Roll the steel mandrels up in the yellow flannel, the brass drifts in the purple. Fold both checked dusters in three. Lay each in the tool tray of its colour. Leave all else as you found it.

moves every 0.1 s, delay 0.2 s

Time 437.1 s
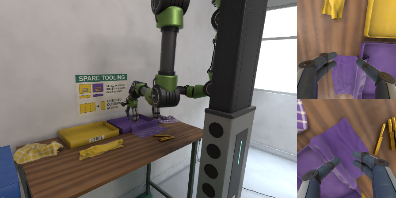C512 R517600561500600500522500402027t500477645i512522646m488522646e601535511 L476595526500600501437499578044t500531645i512470646m488470646e522535431

R511514463499508500500 L522505464500503500500
R511516464500508500500 L523507464500503500500
R510519463500507499500 L525508464500503500500
R509521465500507499500 L525509465500503500500
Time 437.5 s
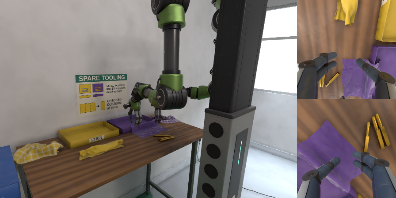C512 R520603549500600500512500401027t500477645i512522646m488522646e605535510 L482596515500600500440500580044t500531645i512470646m488470646e526533419

R508521468499506500500 L524509469500503500500
R508520472499505500500 L522509473500503499500
R506515478 L519508479
R504511484500502500500 L514506485500502500500
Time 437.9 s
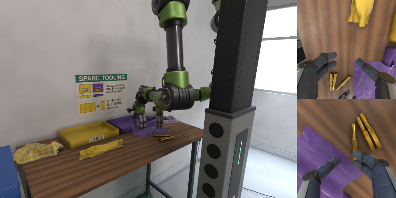C512 R522610538500600500504500400027t500477645i512522646m488522646e607535510 L490599504500600500443500582044t500531645i512470646m488470646e529530408

R503506491 L509504491
R502503496500501500500
hold
hold
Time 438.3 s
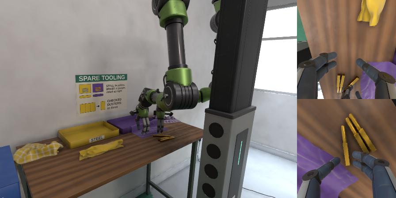C512 R523613533500600500502500400027t500477645i512522646m488522646e607535510 L494601499500600500444500583044t500531645i512470646m488470646e530529404

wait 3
L501499500
hold
hold
R501503500 L501500500
R501507500
R501513501500499500500 L501500500
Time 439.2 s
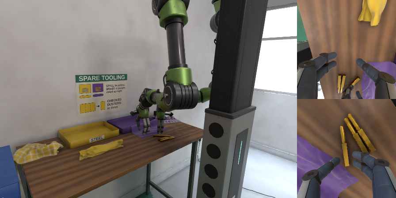C512 R523614533500600500501500400027t500477645i512522646m488522646e607535510 L494601499500600500444500583044t500531645i512470646m488470646e530529404

R501517501
R501518501
R501516501500499500500
R500513501
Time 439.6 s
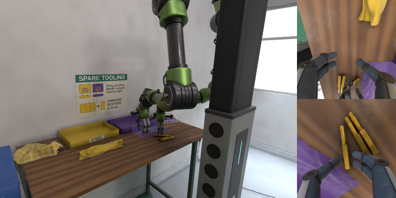C512 R524618533500600500502500400027t500477645i512522646m488522646e605535510 L494601499500600500444500583044t500531645i512470646m488470646e530529404

R500509500
R501506500
hold
hold
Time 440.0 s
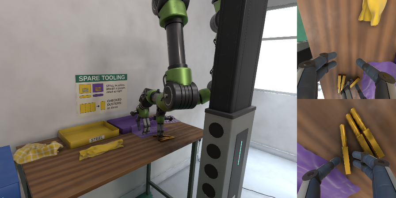C512 R524622534500600500503500400027t500477645i512522646m488522646e604535510 L494601499500600500444500583044t500531645i512470646m488470646e530529404

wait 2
Rt500504500i500495500m500495500
hold
Rt500504500m500495500
Rt500504500i500495500m500495500
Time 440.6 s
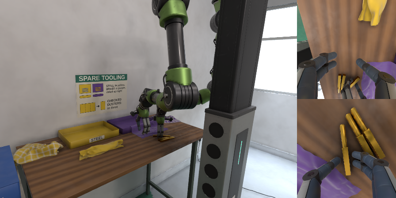C512 R524622534500600500503500400020t500480645i512518646m488518647e604535510 L494601499500600500444500583044t500531645i512470646m488470646e530529404

Rt500504500i500495500m500495500
Rt500504500i500495500m500495500
Rt500504500i500495500m500495500
Rt500499500i500495500m500499500
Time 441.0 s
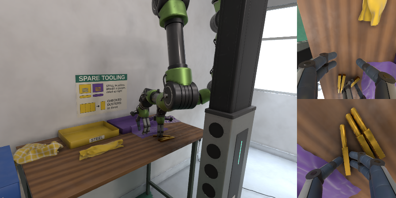C512 R524622534500600500503500400011t500485645i512513647m488513647e604535510 L494601499500600500444500583044t500531645i512470646m488470646e530529404

Rt500508496i500494497m500493497
Rt500518492i500487494m500486494
Rt500525487i500483491m500481491
R500499500t500523488
Ri500482491m500481491
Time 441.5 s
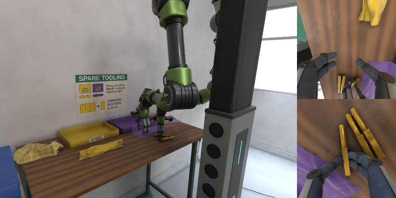C512 R524622534500600500503500400008t500487644i512511646m488512646e604535510 L494601499500600500444500583044t500531645i512470646m488470646e530529404

hold
Rt500521489i500481491
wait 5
R501492500500499500500 L506501502
R502485501 L511503504
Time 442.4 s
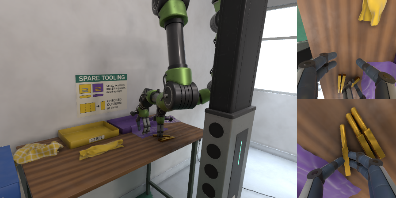C512 R524622534500600500503500400007t500487644i512512646m488512646e604535510 L494601499500600500444500583044t500531645i512470646m488470646e530529404

R503478504500497500500 L518506508
R504476506500495500500 L524508511
R505478510500493500500 L528509513
R507482513500491500500 L530510513
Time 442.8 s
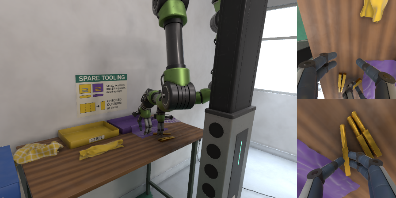C512 R524617535500600500506500400007t500487644i512512646m488512646e607535510 L499603501500600500444500583044t500531645i512470646m488470646e526529404

R509487517500488500500 L530510514
R511489521500486500500 L530510515500501500500
R513491524501485501500 L529510515
R514492527501484501500 L529511515
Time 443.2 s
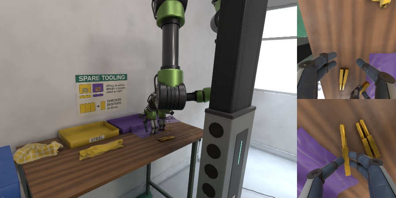C512 R527612539501600499517499402007t500487644i512512646m488512646e612535509 L508606505500600500445500583044t500531645i512470646m488470646e520530407

R515494528501484500500 L528511516500501499500
R515495530501484500500 L528511516
R515496530501485500500 L528511517
R514497531501486501500 L527511517500501500500
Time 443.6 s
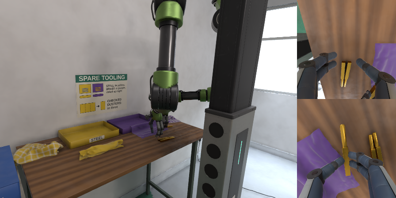C512 R531610548500600500534500406007t500487644i512512646m488512646e617534506 L517610510500600500445500584044t500531645i512470646m488470646e516532413

R513499531500487501500 L527511518
R513500532500488500500 L526511518
R511501531501490500500t500520490m500480490 L524511517
R510502528501492500500 L520509515
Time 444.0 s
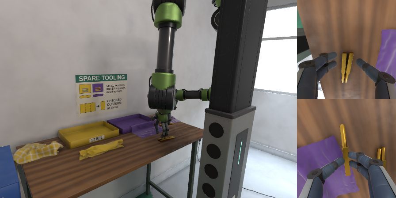C512 R536610558500600499548499412007t500487644i512512646m488512646e617534502 L526613516500600500446500584044t500531645i512470646m488470646e515534421

R507502523501494500500 L516507512
R506501516 L511505508
R504500509 L507503504
R502499504501499500500
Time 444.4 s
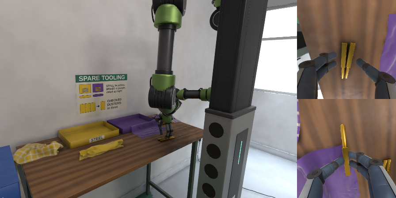C512 R538611567500600500555500416007t500487644i512512646m488512646e614534501 L532616521500600500446500584044t500531645i512470646m488470646e516535427

hold
hold
hold
L501502500
L502504501
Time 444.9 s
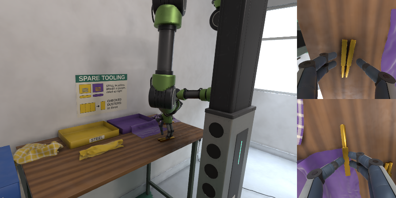C512 R539611567500600500555500417007t500487644i512512646m488512646e614534501 L532617521500600500446500584044t500531645i512470646m488470646e516535428

L502508501500501500500
Ri500480490 L503511501
L503512501
L503511501
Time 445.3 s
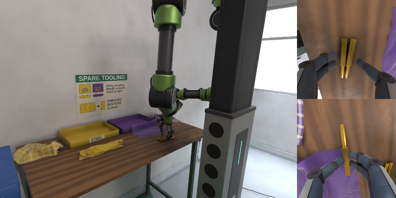C512 R539611567500600501555500417007t500487644i512512646m488512646e614534501 L532619521500600500447500585044t500531645i512470646m488470646e516535429

L502509500
L502506500
hold
L501501500
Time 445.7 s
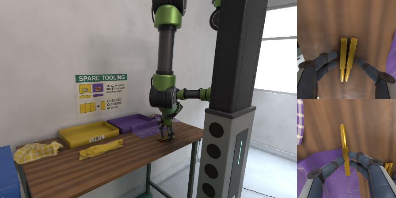C512 R539611567500600501555500417007t500487644i512512646m488512646e614534501 L533622522500600500447500585044t500531645i512470646m488470646e517535431

hold
hold
Lt500495500i500505500m500505500
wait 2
Lt500496500i500505500m500505500
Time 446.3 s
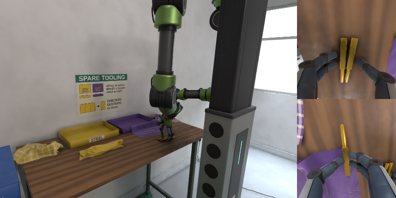C512 R539611567500600501555500417007t500487644i512512646m488512646e614534501 L533622522500600500447500585040t500529645i512472646m488472646e517535431

Lt500496500i500505500
Lt500496500m500504500
Lt500496500i500505500m500504500
Lt500501500i500499500m500504500
